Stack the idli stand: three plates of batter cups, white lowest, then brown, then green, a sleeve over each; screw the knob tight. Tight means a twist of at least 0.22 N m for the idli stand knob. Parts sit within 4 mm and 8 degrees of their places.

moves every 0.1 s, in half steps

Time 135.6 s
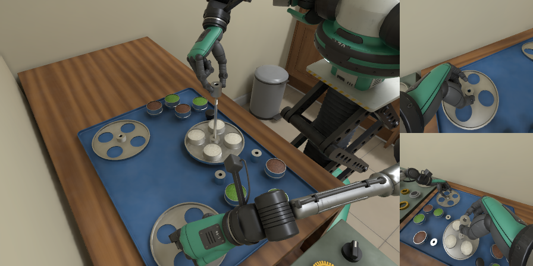C544 R509590385530587460420500440012t515528624i515564625m507545563r490542556l478542551e521569502 L492636312478587545590500544026t515482624i515425625m506457574r490460566l478461560e605590328

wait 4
R503502500
R503506500
R503510500
R503510500
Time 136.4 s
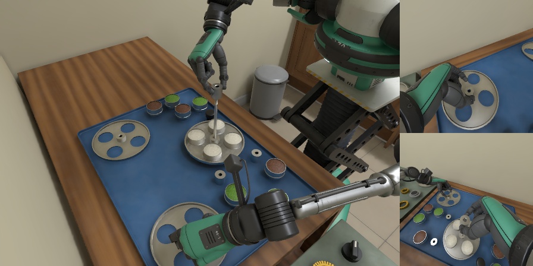C544 R509592385530587460420500440012t515528624i515564625m507545563r490542556l478542551e521569502 L492636312478587545590500544026t515482624i515425625m506457574r490460566l478461560e605590328

R501508501
R500508500
R500508500
R500508500
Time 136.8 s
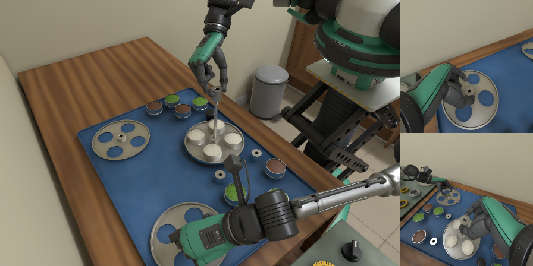C544 R509594385530587460420500440012t515528624i515564625m507545563r490542556l478542551e521570502 L492636312478587545590500544026t515482624i515425625m506457574r490460566l478461560e605590328

R500508500
R501506501
R501504501
hold
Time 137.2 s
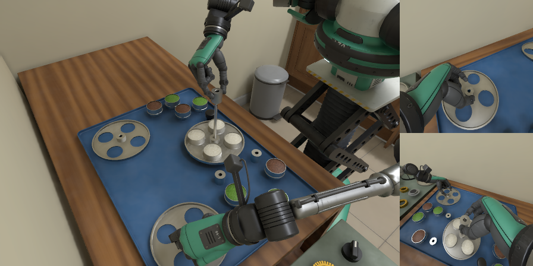C544 R509595385530587460420500440012t515528624i515564625m507545563r490542556l478542551e522571503 L492636312478587545590500544026t515482624i515425625m506457574r490460566l478461560e605590328

hold
hold
R500516500
R500538500
R500558500
